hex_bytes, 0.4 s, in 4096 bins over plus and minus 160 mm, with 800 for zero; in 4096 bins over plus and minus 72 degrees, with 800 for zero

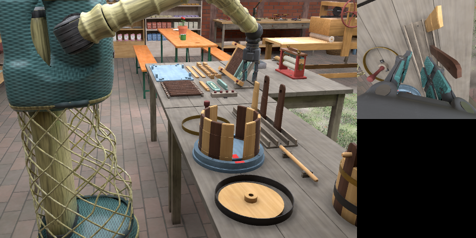R 372 428 1721, -1 100 -1, 92 1 -39, 34. Base. Camera 666, 0 36 93, 100 -1 0

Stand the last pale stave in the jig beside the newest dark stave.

BFC8F98307FE807547B29800800800
